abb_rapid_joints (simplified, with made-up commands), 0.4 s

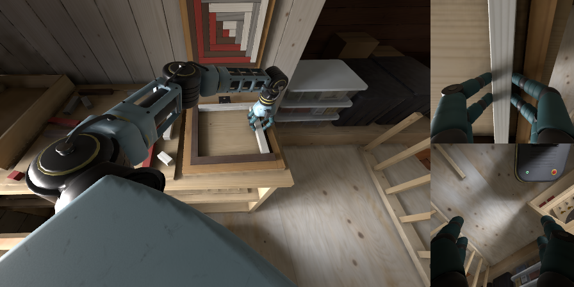R joints 117 98 -98 135 101 -106 -51, 310 -352 209, 0 0 -100, 0 100 0, 112, tips 19 -66 131, 19 66 131, -19 66 131, -19 -66 131. L joints 83 25 -95 60 -92 80 -13, 588 172 39, 0 0 -100, 66 -75 0, 24, tips 18 20 130, 19 -21 130, -19 -21 131, -19 20 131. Torso joints 603. Base. Head 38 55. Camera 110 43 552, 45 35 -82, 61 -79 0
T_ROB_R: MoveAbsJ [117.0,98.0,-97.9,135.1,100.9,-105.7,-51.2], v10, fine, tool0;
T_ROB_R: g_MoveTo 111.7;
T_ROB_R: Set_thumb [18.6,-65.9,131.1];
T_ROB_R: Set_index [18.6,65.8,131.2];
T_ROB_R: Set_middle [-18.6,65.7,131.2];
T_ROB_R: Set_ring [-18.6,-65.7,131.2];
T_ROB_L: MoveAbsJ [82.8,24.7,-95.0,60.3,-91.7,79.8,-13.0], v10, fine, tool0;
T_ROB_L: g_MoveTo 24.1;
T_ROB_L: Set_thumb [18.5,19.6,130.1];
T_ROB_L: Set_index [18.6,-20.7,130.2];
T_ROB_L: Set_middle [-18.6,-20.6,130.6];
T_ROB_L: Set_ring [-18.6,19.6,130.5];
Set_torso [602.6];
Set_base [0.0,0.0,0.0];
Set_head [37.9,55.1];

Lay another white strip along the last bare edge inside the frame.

T_ROB_R: MoveAbsJ [117.0,98.0,-97.9,135.1,101.0,-105.7,-51.1], v10, fine, tool0;
T_ROB_R: Set_thumb [18.6,-65.8,131.2];
T_ROB_R: Set_index [18.6,65.7,131.2];
T_ROB_L: MoveAbsJ [82.2,30.5,-93.6,67.8,-92.2,74.8,-11.5], v80, fine, tool0;
T_ROB_L: g_MoveTo 28.8;
T_ROB_L: Set_thumb [18.5,22.6,130.4];
T_ROB_L: Set_index [18.6,-23.5,130.3];
T_ROB_L: Set_middle [-18.6,-23.5,130.6];
T_ROB_L: Set_ring [-18.6,22.7,130.7];
Set_base [-0.1,0.1,0.0];
Set_head [37.8,55.0];
